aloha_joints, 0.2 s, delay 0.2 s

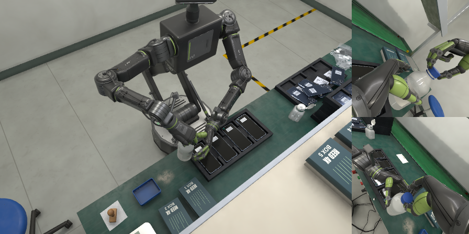R joints 115 78 -105 98 110 -64 -9, 469 -359 215, -8 13 -99, 87 49 0, 25, tips 15 25 124, 25 66 126, 6 64 125, -10 43 56, -22 42 51. L joints 58 -11 -79 60 41 -1 101, 478 -342 137, -26 -96 -9, -97 26 0, 94, tips 15 7 125, 21 -102 125, 4 -102 125, -12 -103 122, -28 -102 104. Torso joints 322. Camera 856 -711 1129, -46 34 -82, 58 81 2
[1.004, -0.186, -1.385, 1.040, 0.711, -0.021, 1.757, 0.98, 0.015, 0.007, 0.125, 0.021, -0.102, 0.125, 0.004, -0.102, 0.125, -0.012, -0.103, 0.122, -0.028, -0.102, 0.104, 2.014, 1.359, -1.835, 1.714, 1.919, -1.111, -0.149, 0.26, 0.015, 0.025, 0.124, 0.025, 0.066, 0.126, 0.006, 0.064, 0.125, -0.010, 0.043, 0.056, -0.022, 0.042, 0.051, 0.322]

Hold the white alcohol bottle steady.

[0.997, -0.305, -1.385, 0.905, 0.704, 0.004, 1.740, 1.00, 0.015, 0.009, 0.124, 0.021, -0.103, 0.125, 0.004, -0.102, 0.125, -0.013, -0.103, 0.122, -0.028, -0.102, 0.104, 2.001, 1.352, -1.826, 1.690, 1.963, -1.120, -0.221, 0.11, 0.017, 0.047, 0.117, 0.023, 0.054, 0.122, 0.006, 0.055, 0.121, -0.010, 0.043, 0.056, -0.021, 0.042, 0.052, 0.322]
